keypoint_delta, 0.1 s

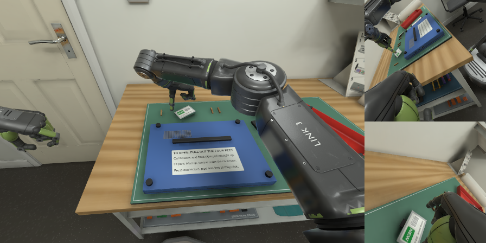R 5 355 493, 12 99 1, 84 -11 52, 64, tips 15 -7 125, 15 101 125, 6 43 74, -10 41 66, -21 39 60. L -395 346 259, 0 100 1, -97 0 -24, 16, tips 17 -25 106, 17 -68 108, 7 -43 74, -10 -40 66, -22 -39 60. Base. Head -7 43. Camera 1208, 0 68 73, 100 0 0

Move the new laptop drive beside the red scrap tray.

R502513501495500499503499502t499500500i500500500m499500500l500500500 L500500500496500499505500501t500500499i500500500m500500500r500500500l501500499 B500500500
